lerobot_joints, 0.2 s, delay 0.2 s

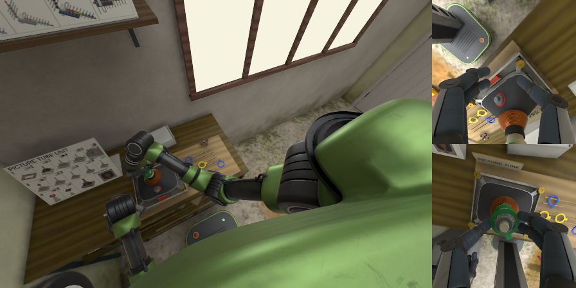R joints -40 23 97 32 -92 118, 483 176 1063, 19 4 -98, 29 -96 2, 43, tips 0 -30 145, 12 30 146, -12 31 146. L joints 1 -24 135 -24 -78 -143, 349 271 983, 0 -1 -100, 76 65 0, 46, tips 0 31 145, 12 -31 147, -12 -31 146. Torso joints 739. Base. Camera 94 -28 1730, 47 -23 -85, -43 -90 0
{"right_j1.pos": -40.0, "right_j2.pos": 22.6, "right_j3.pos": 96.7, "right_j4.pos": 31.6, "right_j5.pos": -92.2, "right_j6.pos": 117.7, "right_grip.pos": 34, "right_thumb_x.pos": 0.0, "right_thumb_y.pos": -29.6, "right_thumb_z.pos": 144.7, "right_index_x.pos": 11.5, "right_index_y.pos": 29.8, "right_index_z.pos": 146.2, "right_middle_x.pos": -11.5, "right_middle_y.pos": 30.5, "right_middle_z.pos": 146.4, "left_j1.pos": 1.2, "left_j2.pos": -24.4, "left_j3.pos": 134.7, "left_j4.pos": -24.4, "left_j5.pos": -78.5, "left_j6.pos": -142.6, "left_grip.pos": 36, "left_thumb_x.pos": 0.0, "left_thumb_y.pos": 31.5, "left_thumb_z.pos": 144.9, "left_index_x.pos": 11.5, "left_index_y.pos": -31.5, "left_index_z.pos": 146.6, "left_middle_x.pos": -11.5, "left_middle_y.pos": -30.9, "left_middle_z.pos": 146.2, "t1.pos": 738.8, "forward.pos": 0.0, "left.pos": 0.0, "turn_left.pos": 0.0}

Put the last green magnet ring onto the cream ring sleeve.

{"right_j1.pos": -39.7, "right_j2.pos": 22.6, "right_j3.pos": 95.0, "right_j4.pos": 32.3, "right_j5.pos": -91.4, "right_j6.pos": 117.3, "right_grip.pos": 22, "right_thumb_x.pos": 0.0, "right_thumb_y.pos": -19.9, "right_thumb_z.pos": 142.2, "right_index_x.pos": 11.5, "right_index_y.pos": 21.0, "right_index_z.pos": 144.3, "right_middle_x.pos": -11.5, "right_middle_y.pos": 21.6, "right_middle_z.pos": 144.5, "left_j1.pos": 1.2, "left_j2.pos": -24.4, "left_j3.pos": 134.7, "left_j4.pos": -24.4, "left_j5.pos": -78.5, "left_j6.pos": -142.6, "left_grip.pos": 36, "left_thumb_x.pos": 0.0, "left_thumb_y.pos": 31.5, "left_thumb_z.pos": 144.8, "left_index_x.pos": 11.5, "left_index_y.pos": -31.4, "left_index_z.pos": 146.7, "left_middle_x.pos": -11.5, "left_middle_y.pos": -31.5, "left_middle_z.pos": 146.1, "t1.pos": 738.8, "forward.pos": 0.1, "left.pos": 0.0, "turn_left.pos": 0.0}
